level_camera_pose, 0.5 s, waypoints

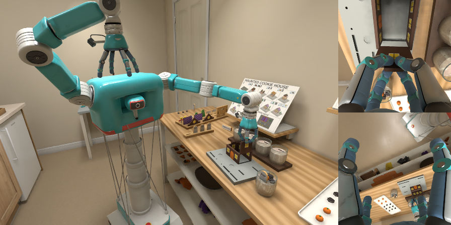R -184 67 656, 0 100 0, 76 0 65, 126, tips 0 -73 123, 72 0 123, 0 72 123, -72 0 123. L 373 448 791, 0 100 0, 45 0 89, 8, tips 0 10 124, 11 0 123, 0 -12 124, -13 0 124. Base. Camera 598, -2 33 94, 100 5 0
R454517414500600500576500565126t500500500i500500500m500500500r500500500 L593612448500600500545500589008t500500500i500500500m500500500r500500500 B500500500

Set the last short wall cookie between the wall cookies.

L594624448500600500545500589000t499493496i496500498m498509496r508500496
